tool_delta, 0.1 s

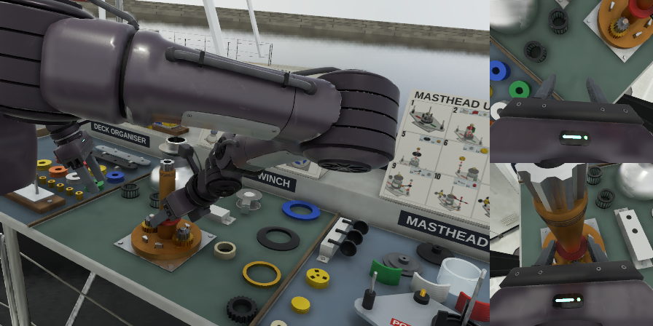R -134 433 746, -57 71 42, 60 0 80, 61. L -330 419 859, 42 91 6, 14 0 -99, 61. Base. Camera 501, 3 37 93, 100 -8 0

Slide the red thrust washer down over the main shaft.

R498500502500500500491 L500500500 B500500500
